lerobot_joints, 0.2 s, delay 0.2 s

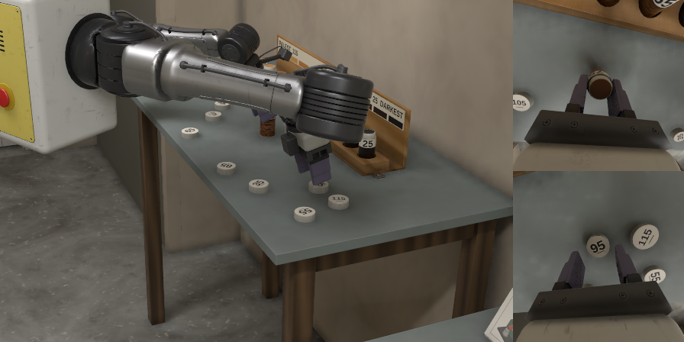R joints 89 86 -109 134 -118 74 -97, 356 -406 864, 21 -12 -97, -49 -87 0, 51. L joints 73 -1 -83 83 56 -82 53, 528 -153 881, 31 -18 -93, -49 -87 0, 34. Torso joints 429. Base. Camera -882 -1201 1518, 73 55 -41, 61 -79 1
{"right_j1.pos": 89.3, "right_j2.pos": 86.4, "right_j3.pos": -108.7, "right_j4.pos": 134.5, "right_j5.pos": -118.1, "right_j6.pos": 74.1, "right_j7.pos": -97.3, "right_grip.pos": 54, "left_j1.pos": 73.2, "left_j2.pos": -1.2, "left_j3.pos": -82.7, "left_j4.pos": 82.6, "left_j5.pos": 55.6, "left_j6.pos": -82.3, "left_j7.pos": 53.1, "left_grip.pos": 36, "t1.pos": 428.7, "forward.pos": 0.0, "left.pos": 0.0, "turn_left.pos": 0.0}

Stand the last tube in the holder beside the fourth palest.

{"right_j1.pos": 89.4, "right_j2.pos": 86.4, "right_j3.pos": -108.7, "right_j4.pos": 134.4, "right_j5.pos": -118.1, "right_j6.pos": 74.1, "right_j7.pos": -97.4, "right_grip.pos": 54, "left_j1.pos": 76.1, "left_j2.pos": -2.3, "left_j3.pos": -80.0, "left_j4.pos": 78.0, "left_j5.pos": 58.4, "left_j6.pos": -83.1, "left_j7.pos": 48.8, "left_grip.pos": 30, "t1.pos": 428.7, "forward.pos": -0.1, "left.pos": -0.1, "turn_left.pos": 0.0}
